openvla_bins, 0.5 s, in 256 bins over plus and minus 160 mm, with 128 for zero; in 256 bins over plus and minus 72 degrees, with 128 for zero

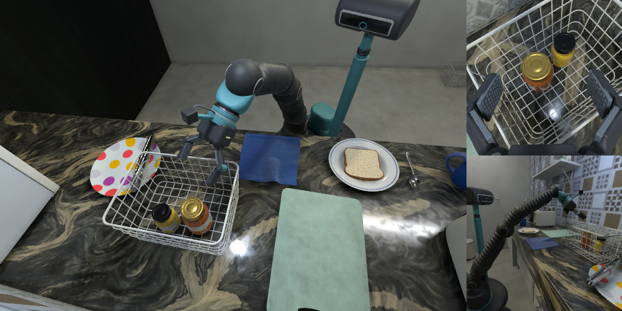R -89 36 531, -48 85 21, -70 -52 49, 96. Camera 636, -10 -60 -79

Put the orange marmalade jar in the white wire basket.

157 104 115 126 125 129 254
